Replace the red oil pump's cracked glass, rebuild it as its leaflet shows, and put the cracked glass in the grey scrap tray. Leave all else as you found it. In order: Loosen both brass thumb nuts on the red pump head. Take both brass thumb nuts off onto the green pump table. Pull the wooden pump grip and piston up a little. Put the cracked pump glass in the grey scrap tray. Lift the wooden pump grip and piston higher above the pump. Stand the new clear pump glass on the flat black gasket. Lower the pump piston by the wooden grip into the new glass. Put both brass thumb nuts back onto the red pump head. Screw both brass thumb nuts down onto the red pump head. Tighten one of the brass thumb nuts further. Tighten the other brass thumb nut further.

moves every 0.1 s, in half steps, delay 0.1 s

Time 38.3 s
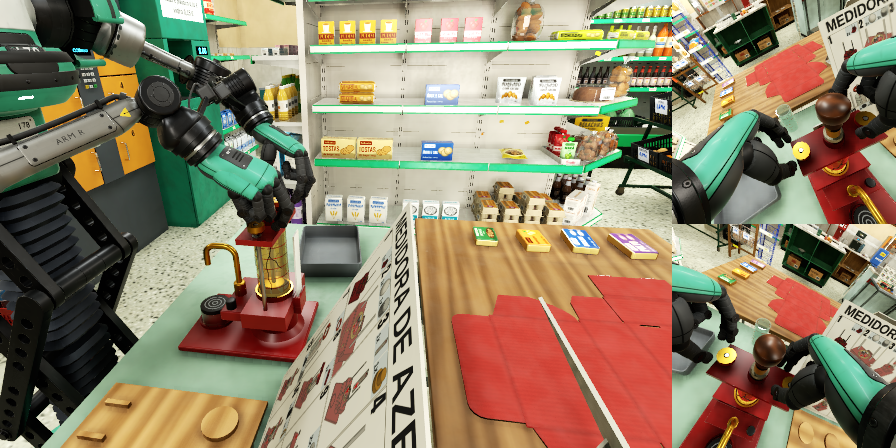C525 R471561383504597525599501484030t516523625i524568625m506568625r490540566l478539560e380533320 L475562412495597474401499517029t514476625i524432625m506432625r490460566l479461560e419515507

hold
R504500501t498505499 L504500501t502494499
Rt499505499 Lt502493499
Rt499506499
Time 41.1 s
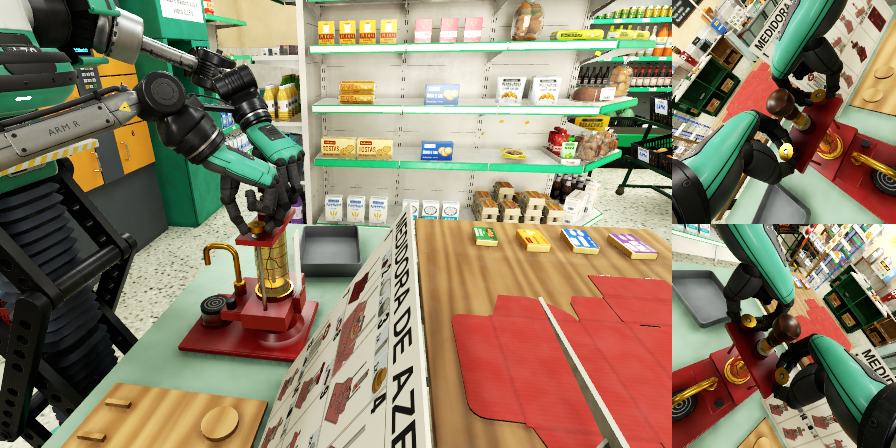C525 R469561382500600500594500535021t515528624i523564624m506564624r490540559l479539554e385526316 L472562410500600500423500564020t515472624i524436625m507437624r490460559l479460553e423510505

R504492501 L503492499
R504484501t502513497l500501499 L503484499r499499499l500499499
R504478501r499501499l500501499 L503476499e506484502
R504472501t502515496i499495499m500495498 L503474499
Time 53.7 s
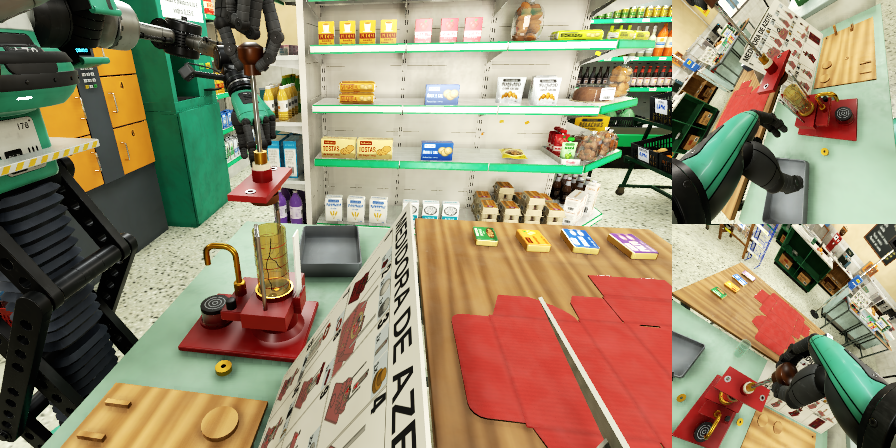C525 R470502393500600501599500484019t516529624i523562625m506563625r490543556l478542551e412497330 L454551447500600500449500586073t515497624i524409626m507409625r490460566l479461559e394490537

R482496446t500510497m500494497e471470436 L499500496
R478496434e461472426 L504502482
R474496424e455486431 L509502465
R473496415e448500434 L516504444
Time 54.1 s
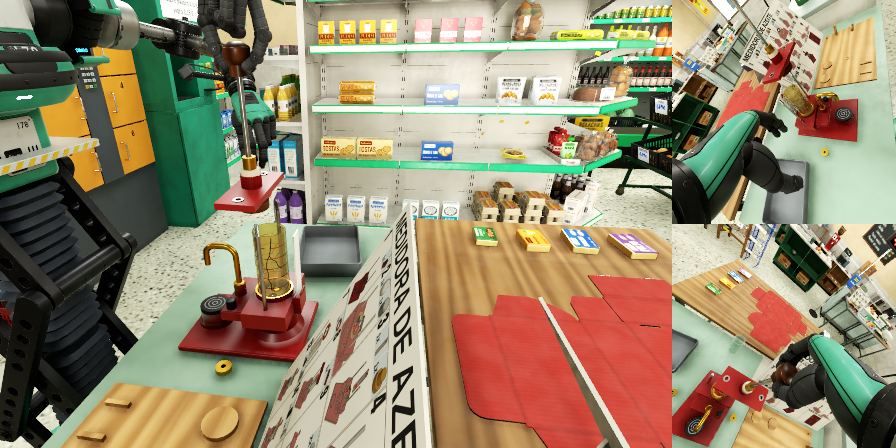C525 R466503382500600501599500484019t515529624i523562625m506563625r490543556l478542551e404493316 L454552445500600500449500586073t515497624i524409626m507409625r490460566l479461559e398492535

R472494413e441504436 L524504428
R471496415e438502440 L527506416
R474496420 L528506414
R477496429 L527508416
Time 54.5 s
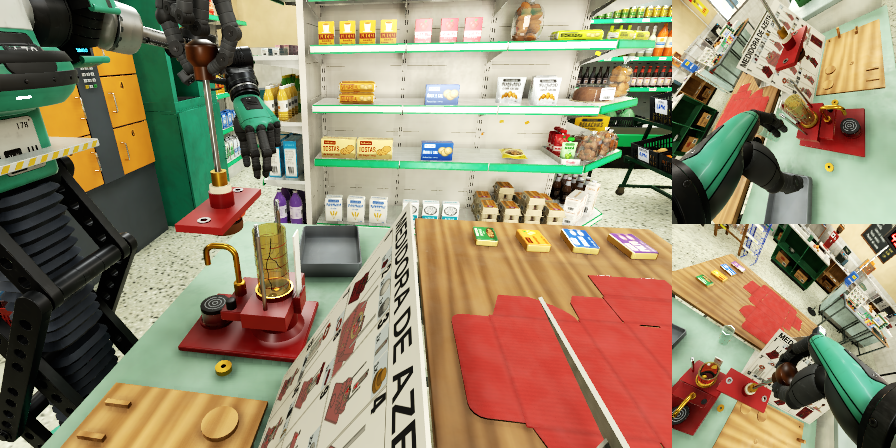C525 R460503364500600501599500484019t515529623i523562625m506563625r490543556l478542551e391494304 L459553430499600500449500586073t515497624i524409626m507409625r490460566l479461559e411499525

R479494441 L527506416e560522433
R483496456 L527506416
R487496468 L527504416
R492496479 L527506418
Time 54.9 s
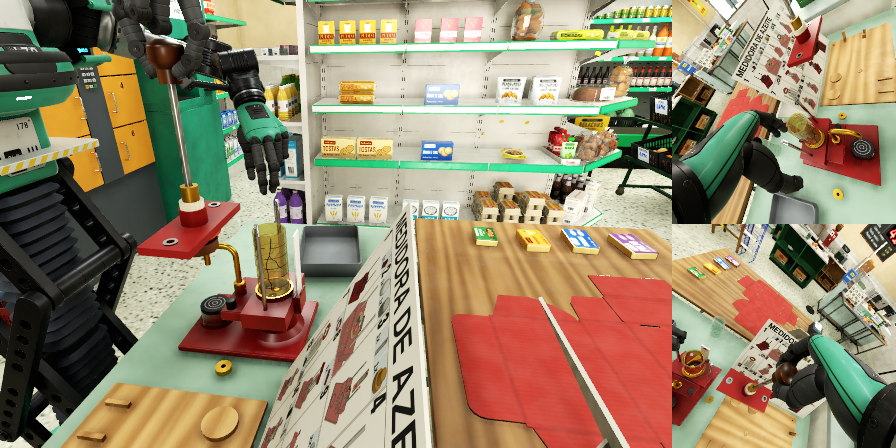C525 R456503353500600501599500484019t515529623i523562625m506563625r490543556l478542551e382493298 L465555412499600500449499586073t515497624i524409626m507409625r490460566l479461559e423504510

R496496486 L526506422
R497494495 L520504439
R498494499 L514502458
L507500479
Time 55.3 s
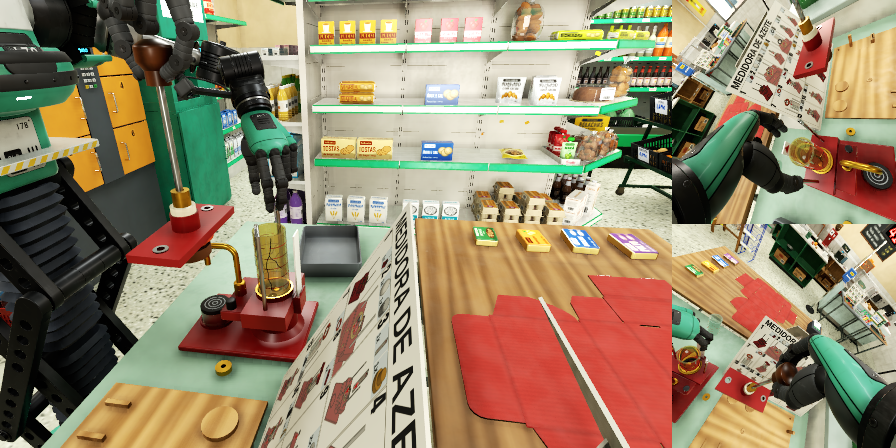C525 R456503350500600501599500484019t515529623i523562625m506563625r490543556l478542551e381493297 L470556397499600500449499586073t515497624i524409626m507409625r490460566l479461559e429507497

hold
hold
hold
hold
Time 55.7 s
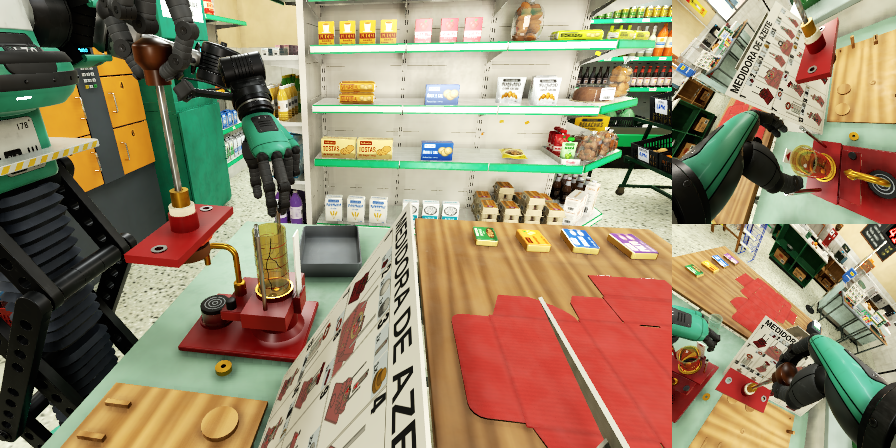C525 R456503350500600501599500484019t515529623i523562625m506563625r490543556l478542551e381493297 L470556396500600500449500586073t515497624i524409626m507409625r490460566l479461559e429507496

hold
hold
hold
hold
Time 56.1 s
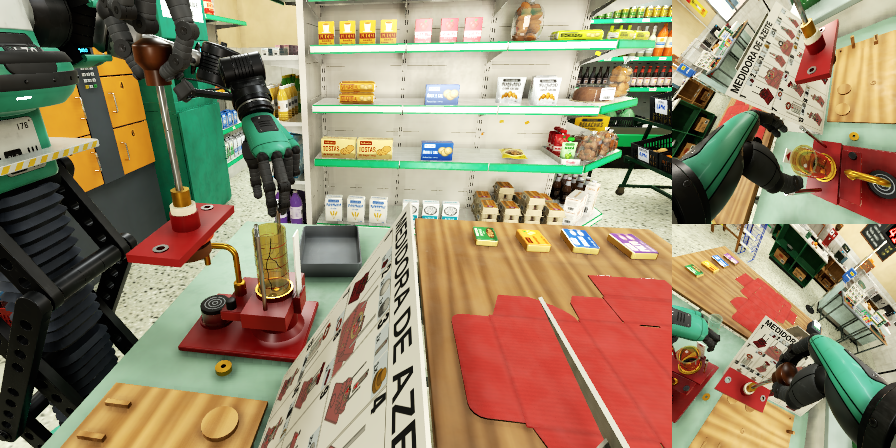C525 R456503350500600501599500484019t515529623i523562625m506563625r490543556l478542551e381493297 L471556396500600500449500586073t515497624i524409626m507409625r490460566l479461559e429507497

hold
hold
hold
hold
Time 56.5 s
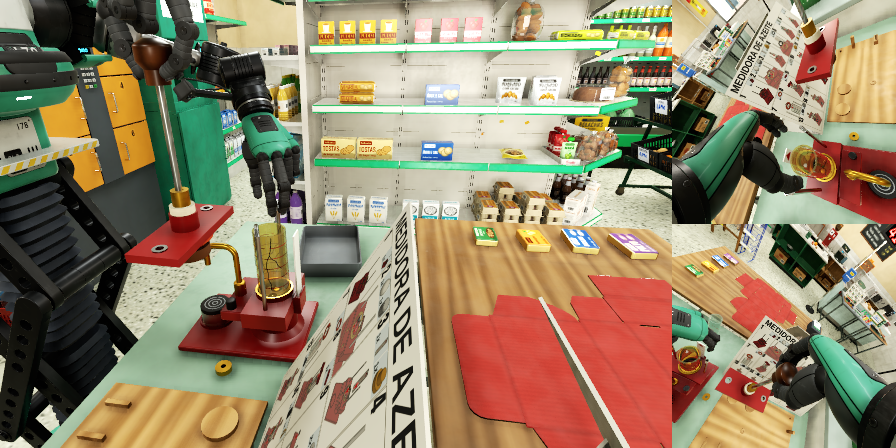C525 R456503350500600501599500484019t515529623i523562625m506563625r490543556l478542551e381493297 L470556396500600500449500586073t515497624i524409626m507409625r490460566l479461559e429507497

hold
hold
hold
hold
